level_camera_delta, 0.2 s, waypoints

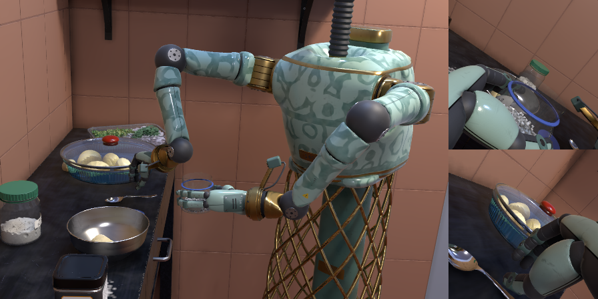R -190 510 1246, -33 92 21, -48 -36 80, 15, tips 13 26 104, 18 54 105, 4 54 105. L -26 429 1017, -57 17 80, 81 0 58, 61, tips 13 -9 104, 18 -84 105, 3 -83 105. Camera 559, 2 31 95, 100 -6 0

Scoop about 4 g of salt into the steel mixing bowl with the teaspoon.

R498514501500499500501t500499500i500500500m500500500 L500500500500500500486t502465491i499516502m501516499
